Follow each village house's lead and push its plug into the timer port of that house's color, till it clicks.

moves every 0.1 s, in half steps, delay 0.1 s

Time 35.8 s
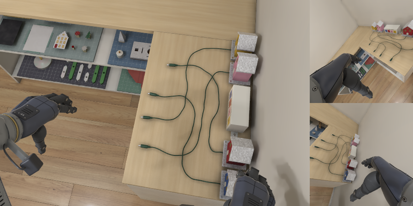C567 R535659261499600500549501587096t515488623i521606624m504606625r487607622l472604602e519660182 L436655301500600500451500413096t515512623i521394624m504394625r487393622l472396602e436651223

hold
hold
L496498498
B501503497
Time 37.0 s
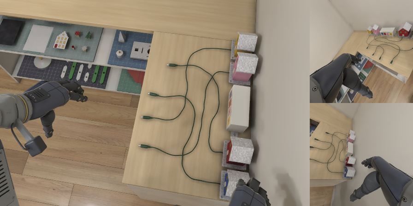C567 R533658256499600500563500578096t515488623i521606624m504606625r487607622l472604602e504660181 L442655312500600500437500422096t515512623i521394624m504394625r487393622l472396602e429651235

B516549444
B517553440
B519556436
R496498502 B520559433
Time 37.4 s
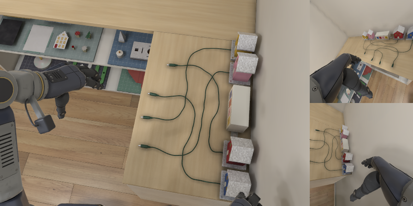C567 R529658250499600500578500562096t515488623i521606624m504606625r487607622l472604602e487660183 L452655324500600500422500438096t515512623i521394624m504394625r487393622l472396602e424651249

B521562430
B522564427
B523565425
B523566424
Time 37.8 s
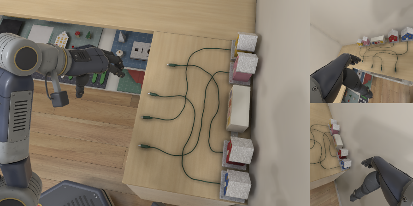C567 R523658245499600500590500543096t515488623i521606624m504606625r487607622l472604602e467660189 L465655335500600500410500457096t515512623i521394624m504394625r487393622l472396602e421651268

B523567424
B523567424
B523567424
B523566424
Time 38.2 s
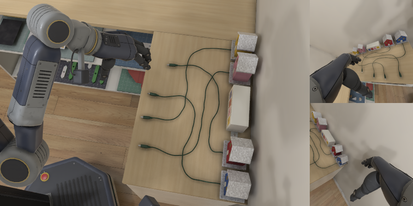C567 R517658241500600500597500523096t515488623i521606624m504606625r487607622l472604602e448660200 L479655341500600500403500477096t515512623i521394624m504394625r487393622l472396602e422651287

B523565426
B522563429
B520560431
B519557434
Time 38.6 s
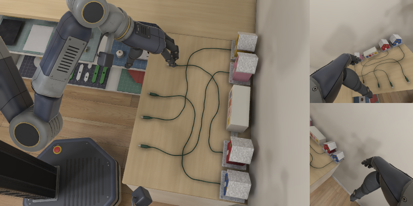C567 R509658239500600500600500498096t515488623i521606624m504606625r487607622l472604602e433660214 L497655345500600500400500502096t515512623i521394624m504394625r487393622l472396602e427651305

B518555438
B517551442
B516547446
B514543451
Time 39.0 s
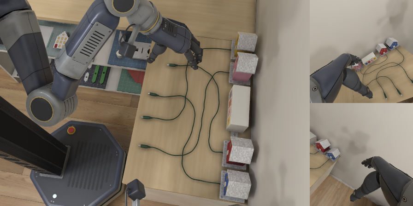C567 R503658238500600501598500480096t515488623i521606624m504606625r487607622l472604602e424660227 L510655345500600500402500519096t515512623i521394624m504394625r487393622l472396602e435651318

B512538457
B510533463
B508528468
B507523474
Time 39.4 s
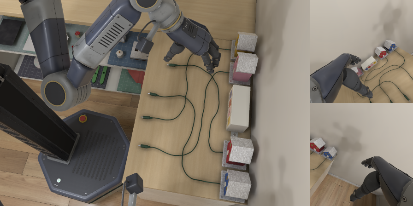C567 R500658239500600501596500471096t515488623i521606624m504606625r487607622l472604602e419660237 L518655344500600500404500529096t515512623i521394624m504394625r487393622l472396602e441651326

B505517481
B503512487
B501506493
hold
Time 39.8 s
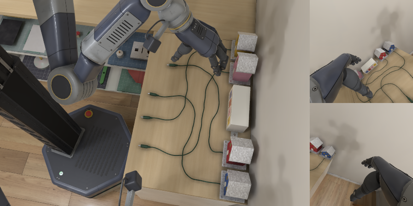C567 R499658239500600501594500466096t515488623i521606624m504606625r487607622l472604602e418660241 L521655343500600500406500534096t515512623i521394624m504394625r487393622l472396602e443651329

hold
hold
hold
hold
